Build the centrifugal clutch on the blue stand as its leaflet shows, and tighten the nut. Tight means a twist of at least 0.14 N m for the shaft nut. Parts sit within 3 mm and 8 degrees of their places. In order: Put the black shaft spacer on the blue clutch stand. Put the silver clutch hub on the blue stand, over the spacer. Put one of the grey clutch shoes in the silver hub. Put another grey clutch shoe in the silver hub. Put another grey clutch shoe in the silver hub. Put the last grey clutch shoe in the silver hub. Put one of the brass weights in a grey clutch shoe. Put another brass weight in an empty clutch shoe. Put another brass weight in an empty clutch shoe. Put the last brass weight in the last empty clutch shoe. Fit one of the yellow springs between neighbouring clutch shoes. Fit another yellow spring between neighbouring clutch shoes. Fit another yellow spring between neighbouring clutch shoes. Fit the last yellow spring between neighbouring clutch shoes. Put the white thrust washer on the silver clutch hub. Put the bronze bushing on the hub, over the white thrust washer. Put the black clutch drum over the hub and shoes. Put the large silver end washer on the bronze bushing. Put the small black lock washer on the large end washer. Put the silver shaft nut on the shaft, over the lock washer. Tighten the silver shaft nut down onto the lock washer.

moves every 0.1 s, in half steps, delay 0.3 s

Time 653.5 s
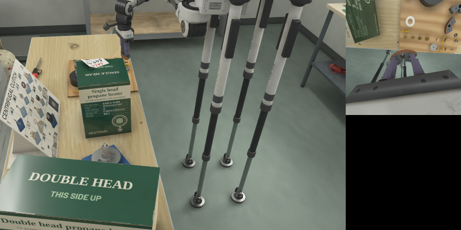C539 R451694607500600500450500587036e496640684

R493412440
R492440418
R492468400498498500500
R490486390
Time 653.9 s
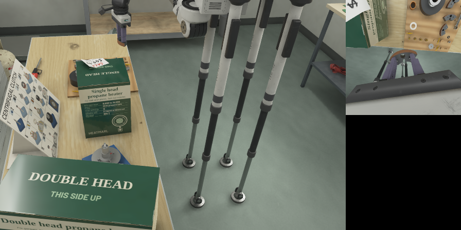C539 R449673597500600500448500586036e488628677

R490494388e416490416
R490500388500498502500e412510410
R490502388e424504404
R492500388500498500500
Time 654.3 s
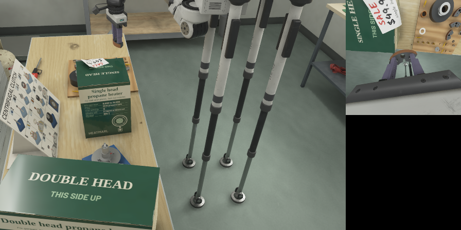C539 R447669574500600500448500585036e472621660

R492498388
R490500390498498500500e444518397
R490502390e448528395
R490504390500498500500e464512391
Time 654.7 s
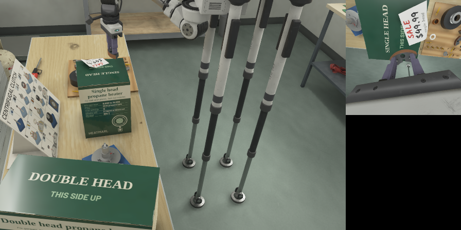C539 R445669550500600500446500584036e458620639

R490500388500498502500
R492498388500498502500
R490500390
R490504390498498500500
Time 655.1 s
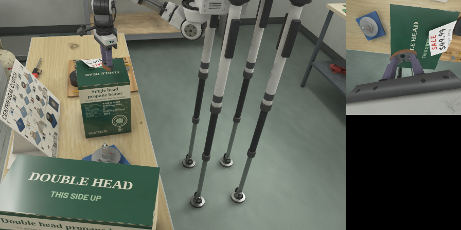C539 R443669526500600500445500583036e449623615

R490506390498496500500
R490520394
R490536400500498502500
R490558412
